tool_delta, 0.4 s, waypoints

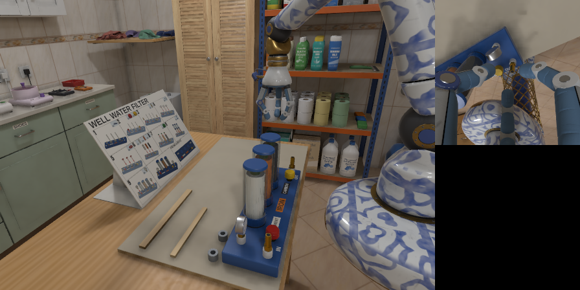R 175 277 837, -1 99 -10, 99 3 17, 36, tips 0 -26 147, 22 13 146, -22 13 146. Base. Camera 1308, -2 41 91, 100 4 0

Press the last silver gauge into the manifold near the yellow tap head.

R510506485500499500499t500500500i500500500m500500500 B500500500
